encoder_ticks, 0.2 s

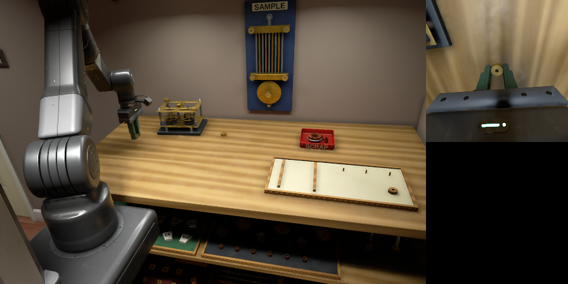R joints -24 55 76 0 49 -68, 602 169 50, 0 0 -100, -100 -4 0, 22. Torso joints 533. Base. Camera -381 -472 592, 84 27 -47, 27 -96 -8
1775,2677,2915,2045,2601,1273,22,533,0,0,2048

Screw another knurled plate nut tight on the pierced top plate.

1784,2638,2891,2045,2662,1048,0,533,0,0,2048
